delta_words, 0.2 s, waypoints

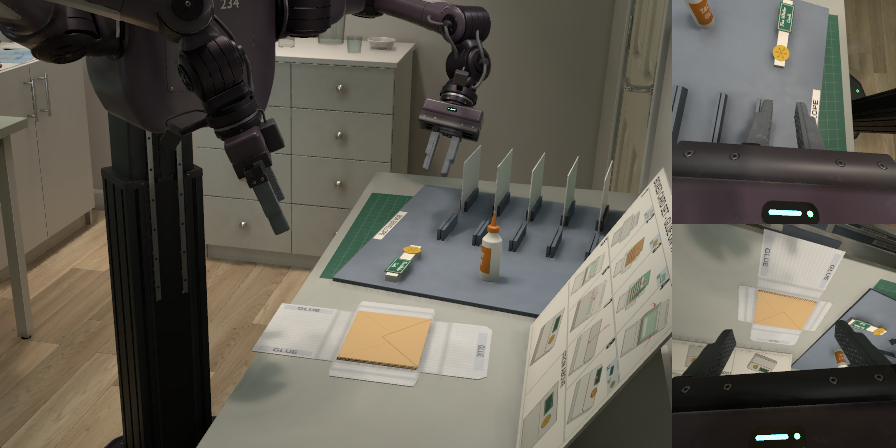R -73 396 1101, 39 92 4, -11 0 99, 110. L 191 464 1521, -30 80 -52, -94 -14 32, 24. Base. Camera 600, 1 36 93, 100 -2 0

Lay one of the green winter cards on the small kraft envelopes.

R right 0 cw 1 L right 13 up 5 away 56 tipnear 1 cw 1 tipright 3 B500500500
